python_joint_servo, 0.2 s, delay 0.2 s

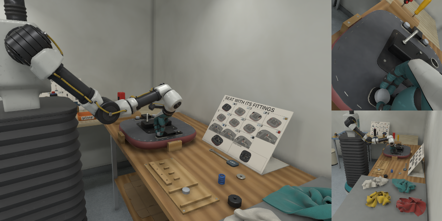R joints 39 -4 67 34 -97 -74, 553 -94 71, 0 0 -100, 13 99 0, 20, tips 16 31 123, 24 67 125, 6 65 124, -10 42 56, -22 42 51. Torso joints 399. Base. Camera -23 -971 473, 55 79 -26, 82 -57 2
arm.servo_j([0.685, -0.068, 1.167, 0.588, -1.694, -1.283])
arm.gripper.move(0.020)
arm.move_thumb(0.016, 0.031, 0.123)
arm.move_index(0.024, 0.067, 0.125)
arm.move_middle(0.006, 0.065, 0.124)
arm.move_ring(-0.010, 0.042, 0.056)
arm.move_little(-0.022, 0.042, 0.051)
torso.move(0.399)
base.move(0.000, 0.000, 0.000)

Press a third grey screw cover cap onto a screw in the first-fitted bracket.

arm.servo_j([0.687, -0.070, 1.149, 0.585, -1.680, -1.292])
arm.gripper.move(0.005)
arm.move_thumb(0.017, 0.049, 0.117)
arm.move_index(0.022, 0.056, 0.122)
arm.move_middle(0.006, 0.057, 0.121)
arm.move_ring(-0.011, 0.042, 0.056)
arm.move_little(-0.021, 0.041, 0.052)
